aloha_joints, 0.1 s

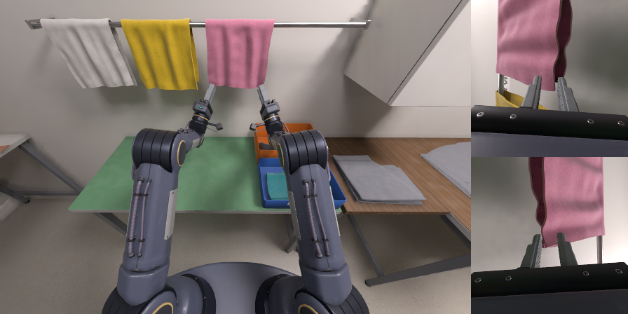R joints -26 56 -40 75 -10 -78 -80, 733 -108 348, 70 32 64, -67 0 74, 24. L joints -24 54 -34 75 -14 -76 -83, 730 100 353, 70 -34 63, 67 0 -75, 24. Torso joints 387. Base. Head 0 45. Camera 55 0 623, 70 0 -71, 0 -100 0
[-0.418, 0.936, -0.585, 1.317, -0.246, -1.333, -1.451, 0.22, -0.457, 0.984, -0.692, 1.305, -0.166, -1.357, -1.396, 0.21, 0.387, 0.000, 0.000, 0.000, 0.001, 0.786]

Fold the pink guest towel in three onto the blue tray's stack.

[-0.416, 0.940, -0.582, 1.283, -0.243, -1.305, -1.443, 0.22, -0.452, 0.989, -0.691, 1.267, -0.167, -1.325, -1.389, 0.21, 0.387, 0.000, 0.000, 0.000, 0.002, 0.786]
